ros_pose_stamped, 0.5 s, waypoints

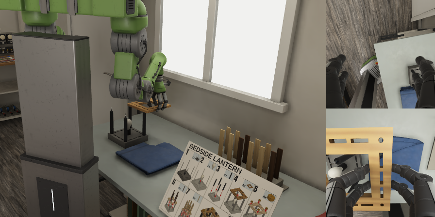R 504 -160 245, 0 -1 -100, -47 -88 1, 32, tips 19 -24 146, 18 25 146, -18 24 146, -18 -24 146. L 469 422 340, 0 -1 -100, 75 -66 0, 126, tips 18 74 147, 18 -74 147, -18 -74 147, -18 74 147. Base. Camera -1012 -714 826, 89 30 -34, 34 -94 4
right_pose: {position: {x: 0.5037, y: -0.1602, z: 0.2454}, orientation: {x: 0.970, y: -0.244, z: 0.001, w: 0.006}}
right_gripper: {position: 0.0325}
right_thumb: {thumb_x: 0.0187, thumb_y: -0.0238, thumb_z: 0.1463}
right_index: {index_x: 0.0184, index_y: 0.0247, index_z: 0.1458}
right_middle: {middle_x: -0.0184, middle_y: 0.0245, middle_z: 0.1459}
right_ring: {ring_x: -0.0184, ring_y: -0.0240, ring_z: 0.1460}
left_pose: {position: {x: 0.4694, y: 0.4218, z: 0.3400}, orientation: {x: 0.911, y: 0.413, z: -0.002, w: 0.002}}
left_gripper: {position: 0.1261}
left_thumb: {thumb_x: 0.0184, thumb_y: 0.0740, thumb_z: 0.1466}
left_index: {index_x: 0.0184, index_y: -0.0741, index_z: 0.1465}
left_middle: {middle_x: -0.0184, middle_y: -0.0741, middle_z: 0.1465}
left_ring: {ring_x: -0.0184, ring_y: 0.0741, ring_z: 0.1465}
base: {forward: 0.0000, left: 0.0000, turn_left: 0.000}

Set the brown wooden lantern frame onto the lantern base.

right_pose: {position: {x: 0.5128, y: -0.0323, z: 0.2375}, orientation: {x: 0.972, y: -0.236, z: 0.001, w: 0.001}}
right_gripper: {position: 0.0176}
right_thumb: {thumb_x: 0.0186, thumb_y: -0.0007, thumb_z: 0.1366}
right_index: {index_x: 0.0184, index_y: -0.0089, index_z: 0.1304}
right_middle: {middle_x: -0.0184, middle_y: -0.0090, middle_z: 0.1304}
right_ring: {ring_x: -0.0184, ring_y: 0.0090, ring_z: 0.1304}
left_pose: {position: {x: 0.4698, y: 0.4223, z: 0.3397}, orientation: {x: 0.911, y: 0.413, z: -0.002, w: 0.002}}
